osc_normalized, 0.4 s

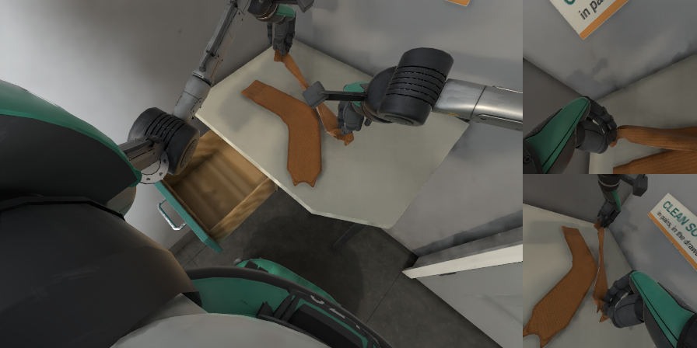R 460 64 884, 1 1 -100, 90 43 1, 0, tips 16 43 122, 21 57 125, 4 56 124, -12 52 122, -28 55 109. L 649 303 879, 2 0 -100, -100 -2 -2, 0, tips 16 -43 122, 21 -57 125, 4 -54 124, -12 -51 121, -28 -54 110. Base. Camera 120 37 1262, 39 29 -87, 50 -87 -7

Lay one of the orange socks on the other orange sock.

[-0.283, 0.159, -0.198, 0.002, -0.001, 0.008, 1.00, 0.000, 0.000, 0.000, 0.000, 0.000, 0.000, 0.000, 0.000, 0.000, 0.000, 0.000, 0.000, 0.000, 0.000, 0.000, -0.310, 0.177, -0.198, -0.005, 0.008, 0.020, 1.00, 0.000, 0.000, 0.000, 0.000, 0.000, 0.000, 0.000, 0.000, 0.000, 0.000, 0.000, 0.000, 0.000, 0.000, 0.000, 0.000, 0.000, 0.000]
